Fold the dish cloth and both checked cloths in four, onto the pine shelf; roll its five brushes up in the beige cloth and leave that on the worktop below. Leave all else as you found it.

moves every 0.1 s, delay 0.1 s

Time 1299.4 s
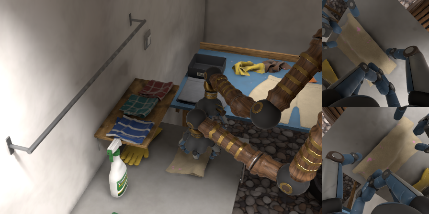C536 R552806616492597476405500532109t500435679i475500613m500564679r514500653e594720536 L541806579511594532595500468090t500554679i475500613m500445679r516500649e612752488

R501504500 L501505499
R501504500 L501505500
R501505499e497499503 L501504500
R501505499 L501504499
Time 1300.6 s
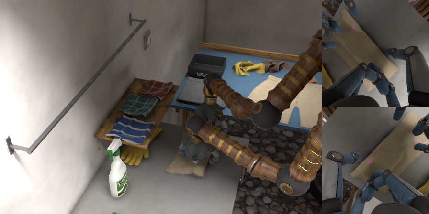C536 R552814616492597476405500532109t500435679i475500613m500564679r514500653e595721538 L541814579511594532595500468090t500554679i475500613m500445679r516500649e612752487

R501505499 L501505500
R501505500 L501505500
R501504500 L501505500
R501504500 L501505499
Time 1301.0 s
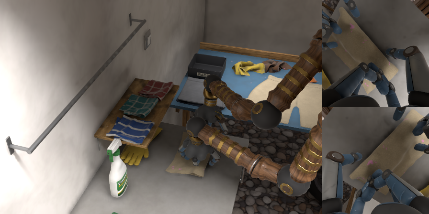C536 R552816615492597476405500532109t500435679i475500613m500564679r514500653e595722538 L541816579511594532595500468090t500554679i475500613m500445679r516500649e612752487

R501505499 L501504499
R501505499 L501504500
R501505499 L501505500
R501505500 L501505500
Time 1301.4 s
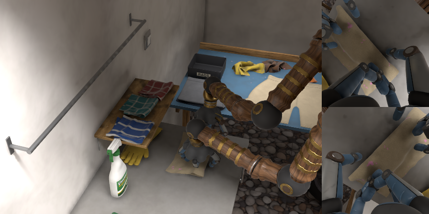C536 R552819615492597476405500532109t500435679i475500613m500564679r514500653e596723539 L541818579511594532595500468090t500554679i475500613m500445679r516500649e612752487

R501504500 L501505500
R501504499 L501505500
R501504499 L501504499
R501502499
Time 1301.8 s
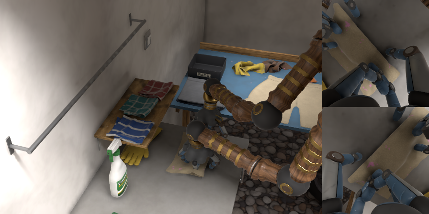C536 R552821615492597476405500532109t500435679i475500613m500564679r514500653e596724540 L541821579511594532595500468090t500554679i475500613m500445679r516500649e612752487

hold
Rm500502500 L501500500
hold
Rm500503499
Rt500503500m500502499
Rt500505501m500495500
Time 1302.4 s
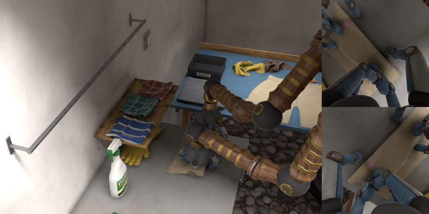C536 R552822615492597476405500532111t500435679i475500613m500566679r514500653e597724540 L541822579511594532595500468090t500554679i475500613m500445679r516500649e612752487

Rm500498501
Rt500505500m500498501
Rt500507500m500498501
Rt500507499
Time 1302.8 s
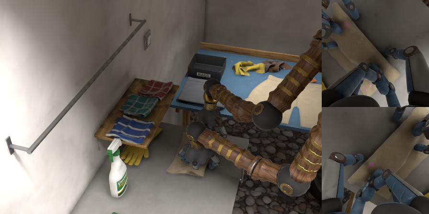C536 R552822615492597476405500532103t500441680i475500613m500563679r514500653e597724540 L541822579511594532595500468090t500554679i475500613m500445679r516500649e612752487

Rt500506500m500498501
Rt500506500
Rt500505500
Rt500506500
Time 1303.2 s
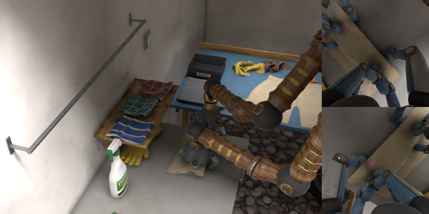C536 R552821615492597476405500532095t500448679i475500613m500563680r514500653e597724540 L541822579511594532595500468090t500554679i475500613m500445679r516500649e612752487

Rt500505499
Rt500504500
hold
hold
Lt500498500m500503500
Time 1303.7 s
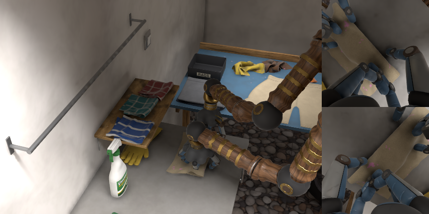C536 R552821615491597477405499532088t500455679i475500613m500563680r514500653e597724539 L541822579511594532595500468090t500554679i475500613m500445679r516500649e612752487

Lt500497502m500502501
Lm500502501
Lt500496501m500502501
Lt500494500
Lt500492499m500503501
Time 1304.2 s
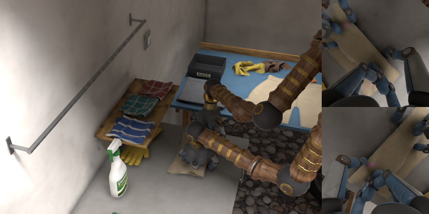C536 R552821615491597477405499532088t500455679i475500613m500563680r514500653e597724539 L541821579511594532595500468084t500551681i475500613m500447680r516500649e612752487

Lt500492498m500503500
Lt500492498m500503500
Lt500493498m499504500
hold
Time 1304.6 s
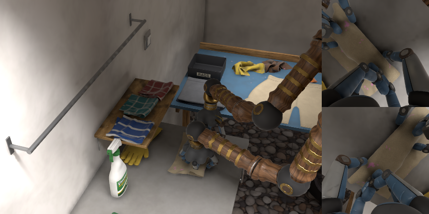C536 R552821615491597477405499532088t500455679i475500613m500562680r514500653e597724539 L541821579511594532595500468072t500541679i475500613m501450680r516500649e612752487

Lt500496500
Lm499502500
Lt500499501
Lt500499500
Lt500497499
Lt500496498
hold
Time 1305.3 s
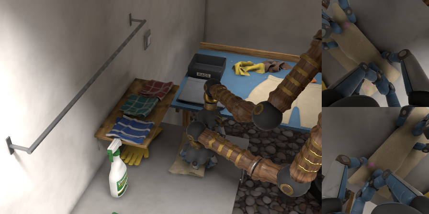C536 R552821615491597477405499532088t500455679i475500613m500562680r514500653e597724539 L541821579510594532595501468067t500538679i475500613m500451680r516500649e612752487

Lt500496498
hold
hold
hold
